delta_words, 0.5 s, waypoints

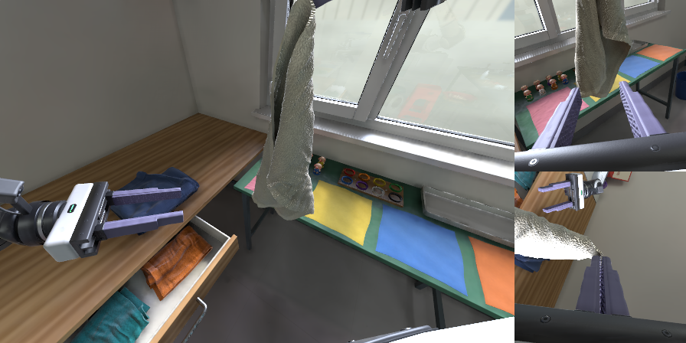R 70 -21 304, -93 38 -4, -38 -93 -1, 2. L -170 291 220, 90 24 37, 38 0 -93, 56. Base. Head -12 42. Camera 1369, 0 67 74, 100 0 0

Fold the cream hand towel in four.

R right 0 tipaway 0 close 2 L right 0 tipaway 0 open 1 B502501681 E501500
